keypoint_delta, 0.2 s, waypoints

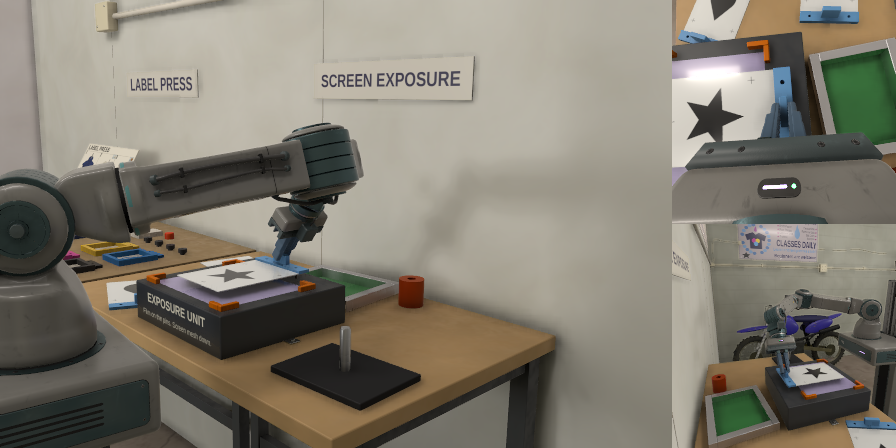R -112 321 1361, -40 82 42, 73 0 68, 11. Camera 446, 0 19 98, 100 -1 0

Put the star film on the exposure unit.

R500507500508500508492500493
